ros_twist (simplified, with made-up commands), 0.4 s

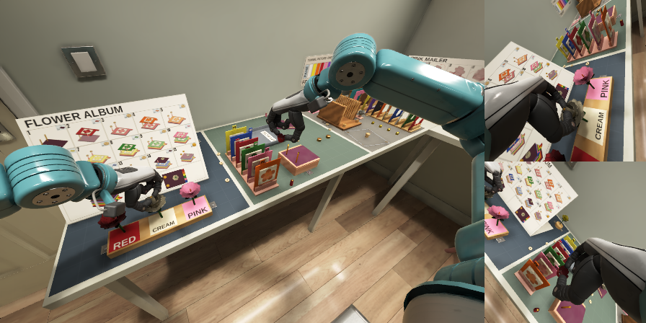R 499 -326 203, 0 -1 -100, 98 22 0, 10, tips 17 28 106, 18 63 108, 6 44 71. L 546 33 96, 3 -3 -100, -74 67 -4, 2, tips 18 -34 106, 19 -57 108, 6 -44 65. Base. Head -28 40. Camera 191 -40 460, 68 -36 -64, -47 -88 0

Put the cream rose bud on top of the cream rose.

right_twist: {linear: {x: 0.000, y: 0.000, z: 0.000}, angular: {x: 0.00, y: 0.00, z: 0.00}}
right_gripper: {position: 0.009}
right_thumb: {thumb_x: 0.000, thumb_y: 0.000, thumb_z: 0.000}
right_index: {index_x: 0.000, index_y: 0.000, index_z: 0.000}
right_middle: {middle_x: 0.000, middle_y: 0.000, middle_z: 0.000}
left_twist: {linear: {x: 0.000, y: 0.000, z: 0.000}, angular: {x: 0.00, y: 0.00, z: 0.00}}
left_gripper: {position: 0.010}
left_thumb: {thumb_x: -0.002, thumb_y: 0.015, thumb_z: 0.003}
left_index: {index_x: -0.003, index_y: -0.020, index_z: 0.000}
left_middle: {middle_x: 0.000, middle_y: 0.003, middle_z: 0.010}
cmd_vel: {linear: {x: 0.000, y: 0.000}, angular: {z: 0.000}}
head: {pan: 0.00, tilt: 0.00}
